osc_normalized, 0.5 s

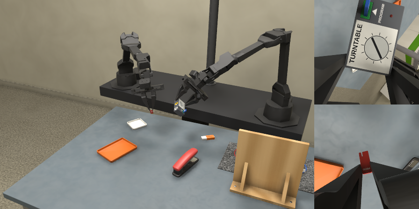R 472 -22 151, 23 30 -93, -51 85 15, 11. L 410 99 188, 41 -60 -69, 47 -51 72, 44. Camera 1488 631 773, -76 -47 -45, -51 86 -2

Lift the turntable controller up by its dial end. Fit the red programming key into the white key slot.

[0.087, 0.097, 0.271, 0.412, 0.089, -0.406, 0.97, 0.005, -0.127, -0.018, -0.002, 0.018, -0.007, -0.04]
